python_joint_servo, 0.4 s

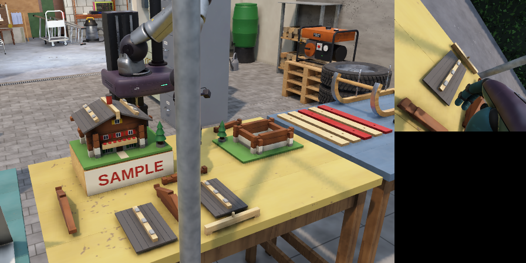R joints -44 54 -49 115 -55 -18 73, 545 -5 114, -2 -25 -97, 100 1 -2, 45, tips 15 16 124, 23 76 126, 6 77 125, -10 40 66, -21 40 60. Torso joints 793. Base. Camera 1502 -489 616, -81 44 -38, 48 88 0
arm.servo_j([-0.775, 0.937, -0.860, 2.002, -0.952, -0.316, 1.278])
arm.gripper.move(0.045)
arm.move_thumb(0.015, 0.016, 0.124)
arm.move_index(0.023, 0.076, 0.126)
arm.move_middle(0.006, 0.077, 0.125)
arm.move_ring(-0.010, 0.040, 0.066)
arm.move_little(-0.021, 0.040, 0.060)
torso.move(0.793)
base.move(0.000, 0.000, 0.000)

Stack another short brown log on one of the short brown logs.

arm.servo_j([-0.771, 1.107, -0.886, 1.986, -0.778, -0.464, 1.214])
arm.gripper.move(0.040)
arm.move_thumb(0.015, 0.019, 0.124)
arm.move_index(0.023, 0.075, 0.125)
arm.move_middle(0.006, 0.075, 0.125)
arm.move_ring(-0.009, 0.040, 0.066)
arm.move_little(-0.021, 0.039, 0.060)
torso.move(0.792)
